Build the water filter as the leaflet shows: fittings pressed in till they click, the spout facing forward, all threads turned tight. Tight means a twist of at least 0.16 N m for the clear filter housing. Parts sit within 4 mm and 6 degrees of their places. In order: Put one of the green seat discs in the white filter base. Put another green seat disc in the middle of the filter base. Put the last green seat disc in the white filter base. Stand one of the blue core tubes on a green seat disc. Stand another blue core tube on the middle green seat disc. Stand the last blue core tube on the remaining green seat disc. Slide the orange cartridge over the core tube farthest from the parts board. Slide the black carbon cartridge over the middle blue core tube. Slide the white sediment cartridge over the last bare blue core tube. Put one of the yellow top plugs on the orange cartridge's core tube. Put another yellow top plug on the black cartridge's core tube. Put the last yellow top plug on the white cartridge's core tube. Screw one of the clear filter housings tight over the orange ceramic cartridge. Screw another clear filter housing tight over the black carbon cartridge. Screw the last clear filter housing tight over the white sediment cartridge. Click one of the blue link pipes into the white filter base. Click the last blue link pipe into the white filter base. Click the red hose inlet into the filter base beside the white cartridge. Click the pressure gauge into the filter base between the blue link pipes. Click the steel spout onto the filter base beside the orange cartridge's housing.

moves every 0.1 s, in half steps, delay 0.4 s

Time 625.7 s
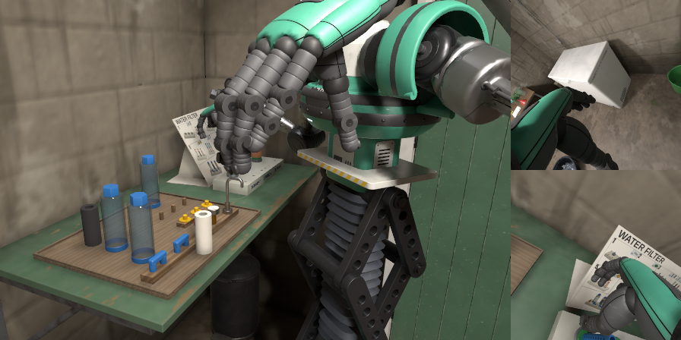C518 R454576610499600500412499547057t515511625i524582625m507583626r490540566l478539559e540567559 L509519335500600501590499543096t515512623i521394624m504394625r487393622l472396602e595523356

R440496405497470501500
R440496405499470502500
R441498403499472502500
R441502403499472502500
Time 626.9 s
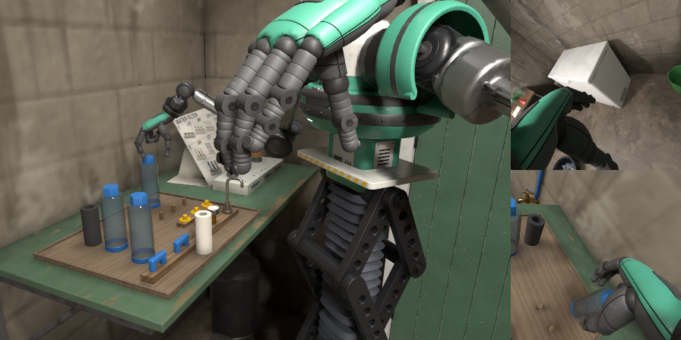C518 R418579550500600501401500487057t515511625i524582625m507583626r490540566l478539559e517567558 L509519335500600501590499543096t515512623i521394624m504394625r487393622l472396602e595523356

R442522406499472502500
R442520406496472502500
R442520406496472502500
R447524413499474502500
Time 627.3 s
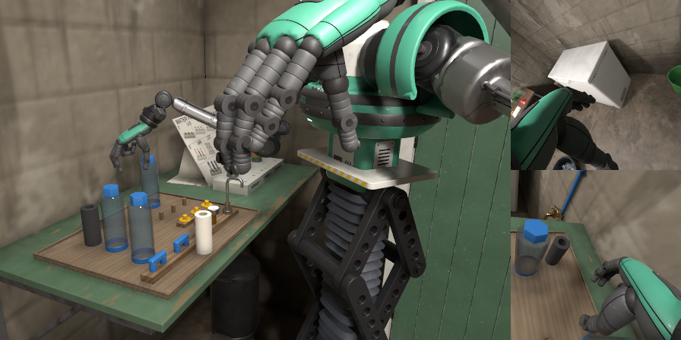C518 R406584531500600501406500467057t515511625i524582625m507583626r490540566l478539559e504566553 L509519335500600501590499543096t515512623i521394624m504394625r487393622l472396602e595523356

R454530424499478502500
R468532449499486502500
R482528471499492502500
R493518489
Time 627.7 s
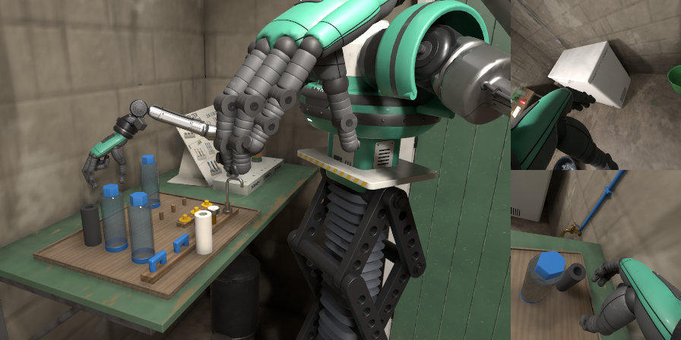C518 R394589512500600500414500449057t515511625i524582625m507583626r490540566l478539559e491562544 L509519335500600501590499543096t515512623i521394624m504394625r487393622l472396602e595523356

hold
hold
hold
R500512500
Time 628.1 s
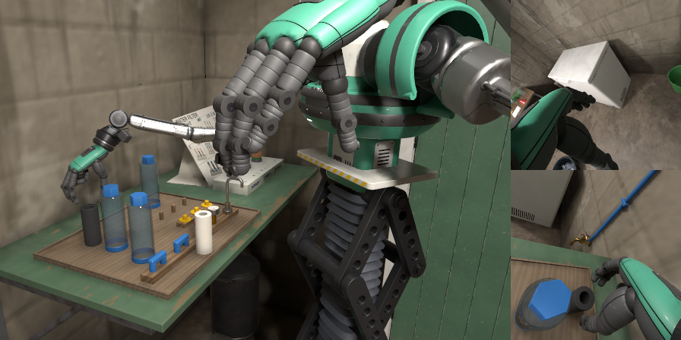C518 R388595503500600500419500441057t515511625i524582625m507583626r490540566l478539559e486560539 L508519335500600501590499543096t515512623i521394624m504394625r487393622l472396602e595523356

R501524498
R503532499
R500532500t500502500i500497500m500497500
R500526500t500505500i500495500m500495500
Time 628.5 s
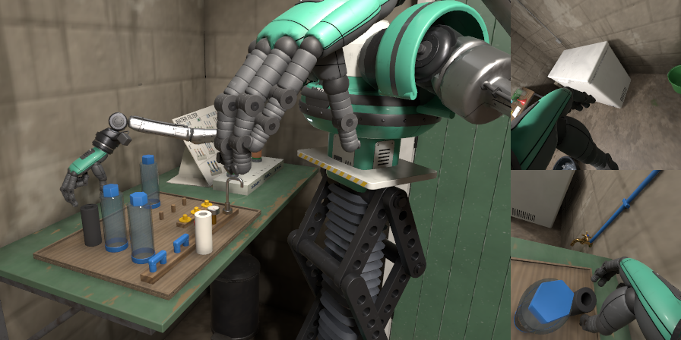C518 R388595503499600500419499441057t515511625i524582625m507583626r490540566l478539559e487560539 L509519335500600501590499543096t515512623i521394624m504394625r487393622l472396602e595523356

R500518500i500495500m500495500
R502510501t500504500i500495500m500494500
Rt500504500i500495500m500494500
R500500500t500504500i500495500m500494500
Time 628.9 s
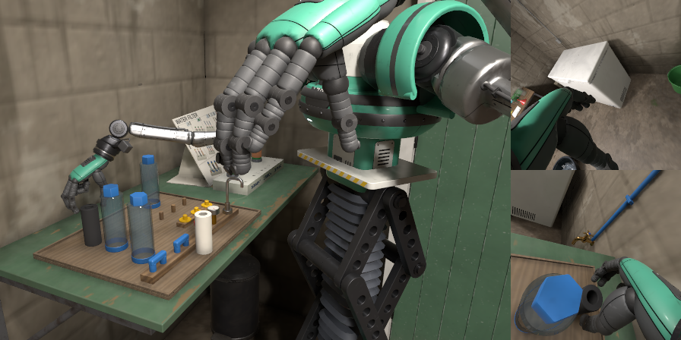C518 R388602503500600500419499441055t515512625i524581625m507581626r490540566l478539559e487561538 L509519335500600501590499543096t515512623i521394624m504394625r487393622l472396602e595523356

Rt500504500i500495500m500494500
Rt500500499i500495500m500499500
Rt500501499i500499500m500498499
Rt500507499i499498500m500496499
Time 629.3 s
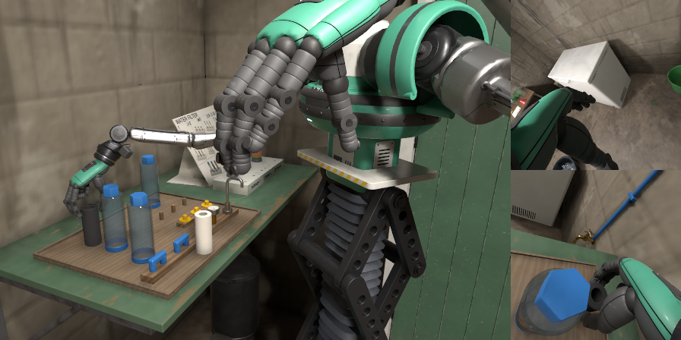C518 R388604503500600500419499441044t515516625i524575625m507575626r490540566l478539559e488561538 L509519335500600501590499543096t515512623i521394624m504394625r487393622l472396602e595523356

Rt501514498i499496499m500494498r500500497l501500498
R500494500t501517498i499494499m499493498
R500478500l501500497
R500454500i499493498m500491497r500500497
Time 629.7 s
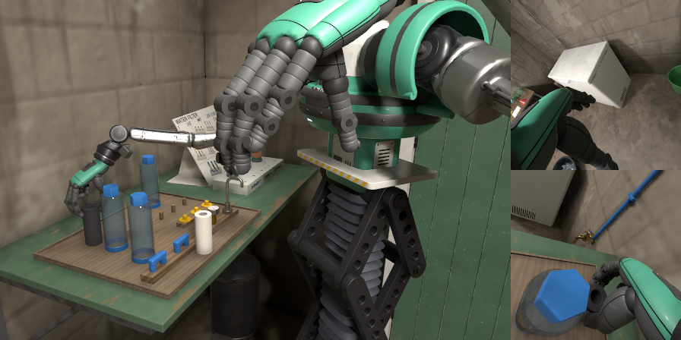C518 R388604503499600500419499441041t515516624i524572626m507572626r490540566l478539559e487561538 L509519335500600501590499543096t515512623i521394624m504394625r487393622l472396602e595523356

R500428500t500515497i499492498l500500498
R500410500r499500497l500500498
R500398500
R500394500i499493499r500500497l500501498
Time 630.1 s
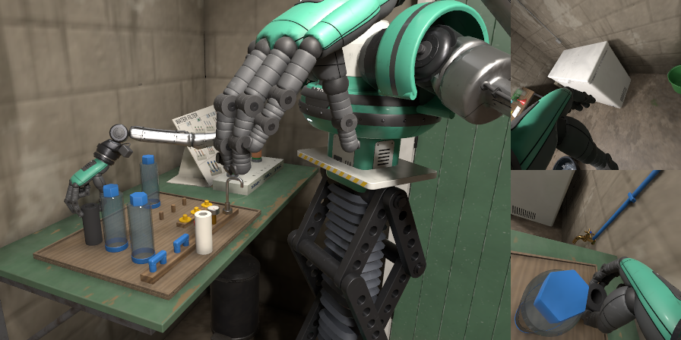C518 R388601503499600500419499441038t516519625i524572626m506572626r491540563l479539557e487561539 L509519335500600501590499543096t515512623i521394624m504394625r487393622l472396602e595523356

R500394500
R500394500
R500402500m499492498r500501498l500501498
R500414500
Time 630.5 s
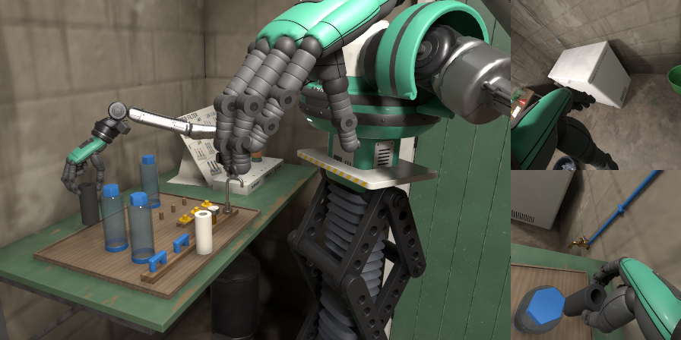C518 R388582503499600500419499441038t515519624i524571625m507572625r490540560l479540554e483557541 L509519335500600501590499543096t515512623i521394624m504394625r487393622l472396602e595523356

R500434500
R500454500r499501499l500501499
R500476500
R500490500
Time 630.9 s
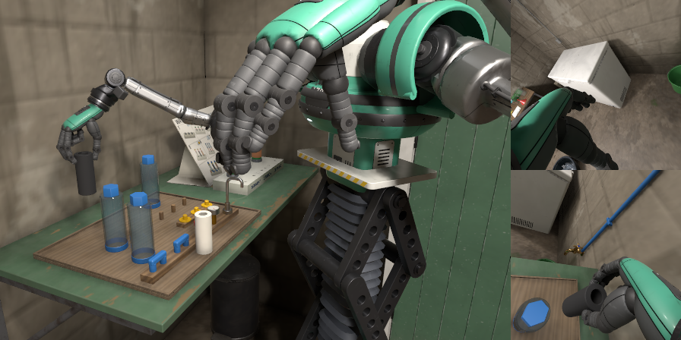C518 R388562503499600500419499441038t515519624i524571626m506572625r490541557l478541552e477551541 L509519335500600501590499543096t515512623i521394624m504394625r487393622l472396602e595523356

Rr500502499
hold
B500500499
B499499492
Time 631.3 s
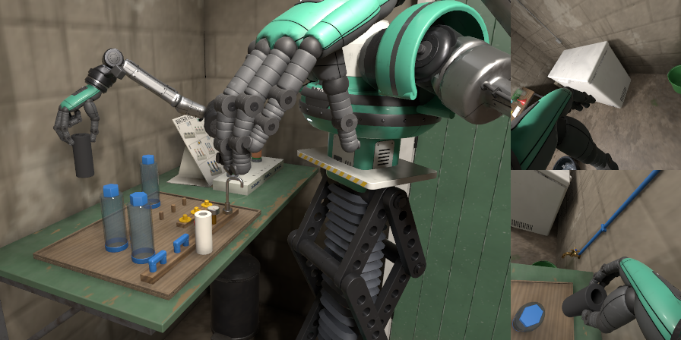C518 R389554503499600500419500441038t515519624i523571626m506572626r490542556l478542551e475549540 L509519335500600501590499543096t515512623i521394624m504394625r487393622l472396602e595523356

B498498480
B497496465
B496494451
R500500504 B494493439
B493492431
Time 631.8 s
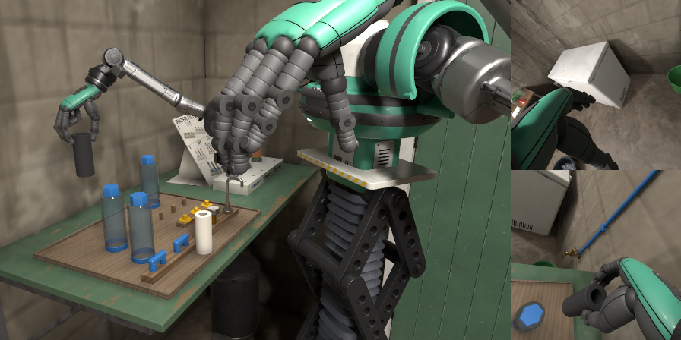C518 R389554505500600500418500442038t515519624i523571626m506572626r490543555l478542551e477549543 L506519336500600501591499541096t515512623i521394624m504394625r487393622l472396602e592523355

B493491425
B493491423
B493492425
B493492430
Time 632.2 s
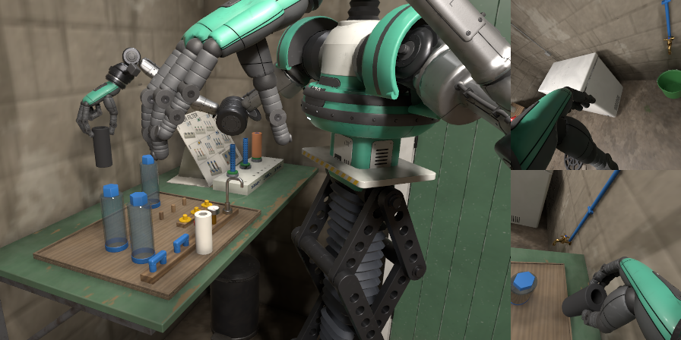C518 R396554533500600500411500455038t515519624i523571626m506572626r490543555l478542551e490549559 L487519348501600501596499527096t515512623i521394624m504394625r487393622l472396602e573523355

B494493438
B495494449
B496496463
B498497478
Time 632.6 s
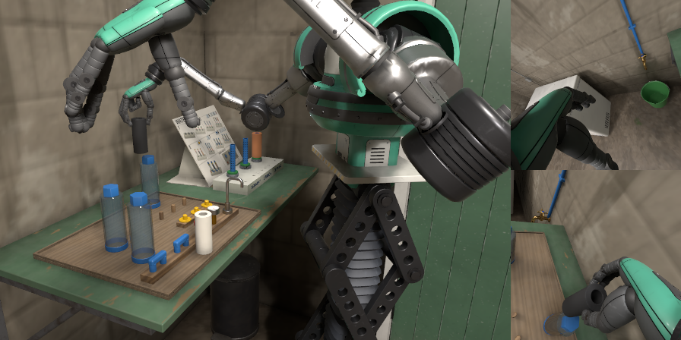C518 R414554571500600500403500476038t515519624i523571626m506572626r490543555l478542551e511549576 L462519371501600500600499506096t515512623i521394624m504394625r487393622l472396602e548523359

hold
hold
hold
hold
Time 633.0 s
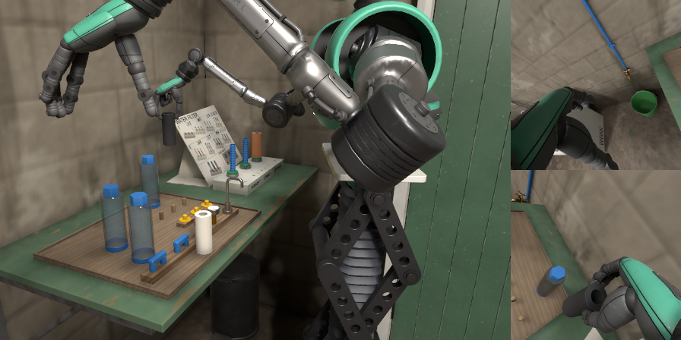C518 R429554593499600500401499489038t515519624i523571626m506572626r490543555l478542551e523549582 L450518388501600500600499493096t515512623i521394624m504394625r487393622l472396602e535523363

hold
hold
hold
hold
